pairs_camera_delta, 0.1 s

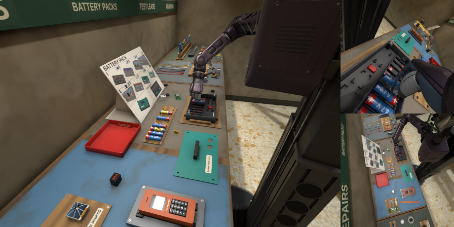R 148 -66 873, 3 80 60, -24 59 -77, 6, tips 13 26 104, 13 51 104, 6 38 53, -9 35 47, -18 35 43. Base. Camera 1266, -1 -84 -54

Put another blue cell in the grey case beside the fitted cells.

position x=-1 y=+4 z=+2 rotation rx=-0.5 ry=+0.5 rz=-1.7 grip=-6 thumb thumb_x=+1 thumb_y=+15 thumb_z=-5 index index_x=+2 index_y=-14 index_z=-5 middle middle_x=+0 middle_y=+0 middle_z=+0 ring ring_x=+0 ring_y=+0 ring_z=+0 little little_x=+0 little_y=+0 little_z=+0 | base forward=+0 left=+0 turn_left=+0.0
